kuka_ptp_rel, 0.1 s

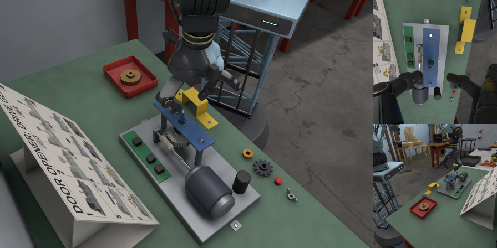R joints 24 37 45 100 -31 58 -122, 709 95 194, -3 -2 -100, -91 42 2, 52, tips 0 -39 163, 30 123 158, 0 36 163, -30 125 157. Torso joints 496. Camera 1167 286 676, -61 -26 -75, -46 89 7

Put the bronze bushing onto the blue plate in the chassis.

PTP_REL {A1 -1.44, A2 -0.34, A3 -0.01, A4 1.20, A5 -0.12, A6 -1.19, A7 2.00}
GRIP(37.5)
SET_thumb({thumb_x 0.0, thumb_y 1.8, thumb_z 0.4})
